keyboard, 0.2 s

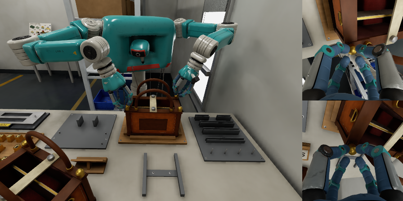R -93 299 459, 36 93 0, 87 -34 -35, 19, tips 0 -16 123, 16 0 123, 0 16 123, -16 0 123. L 131 301 558, -36 93 0, -68 -27 -68, 19, tips 0 16 123, 16 0 123, 0 -16 123, -16 0 123. Base. Camera 1306, 1 53 85, 100 -3 0

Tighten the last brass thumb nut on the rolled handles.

R> d1 f4 k6 q16 x6 thumb 0 5 0 index -5 0 0 middle 0 -4 0 ring 4 0 0 L> a1 f3 i6 q16 x7 thumb 0 -5 0 index -5 0 0 middle 0 5 0 ring 4 0 0
